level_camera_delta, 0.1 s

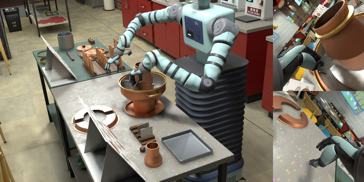R -202 795 1936, 0 100 0, -92 0 -39, 43, tips 13 11 105, 17 67 106, 4 68 105. L -53 741 1602, -6 100 7, 92 8 -39, 0, tips 13 -35 104, 18 -44 105, 5 -44 105. Base. Camera 1687, -3 44 90, 100 7 0

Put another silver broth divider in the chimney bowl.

R500500500500500500499t500500500i500500500m500500500 L500506500t503473485i499518489m499512493 B500500500
